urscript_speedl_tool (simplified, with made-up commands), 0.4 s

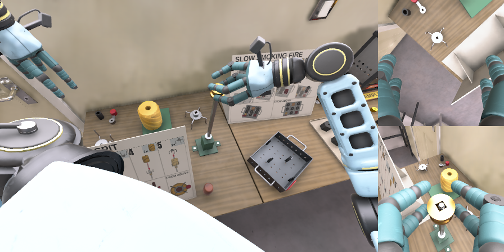R 76 301 319, -84 48 24, 28 0 96, 25, tips 19 -21 131, 19 21 131, -19 23 132, -19 -23 132. L -365 286 328, 0 100 0, 85 0 -52, 112, tips 19 66 131, 19 -66 131, -19 -66 131, -19 66 131. Base. Head 32 57. Camera 674, 0 84 54, 100 0 0

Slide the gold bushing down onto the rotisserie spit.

right: speedl(in_tool([-0.130, -0.001, 0.071, 0.00, 0.00, 0.00]), a=5)
right: rq_move(198)
right: set_thumb([0.000, 0.000, 0.000])
right: set_index([0.000, 0.000, 0.000])
right: set_middle([0.000, 0.000, 0.000])
right: set_ring([0.000, 0.000, 0.000])
left: speedl(in_tool([0.000, 0.000, 0.000, 0.00, 0.00, 0.00]), a=5)
left: rq_move(0)
left: set_thumb([0.000, 0.000, 0.000])
left: set_index([0.000, 0.000, 0.000])
left: set_middle([0.000, 0.000, 0.000])
left: set_ring([0.000, 0.000, 0.000])
set_base([0.000, 0.000, 0.000])
set_head([0.00, 0.00])
